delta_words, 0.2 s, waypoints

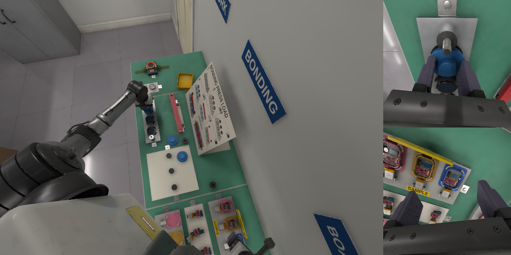R 200 728 -229, 16 98 9, 71 -5 -70, 94. L -267 797 444, 0 100 1, 100 0 5, 39. Base. Head 41 69. Camera 845, 0 93 36, 100 0 0

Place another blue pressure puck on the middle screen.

R left 1 up 1 away 1 tipaway 0 L right 10 up 20 near 10 tipnear 1 open 3 B500500500
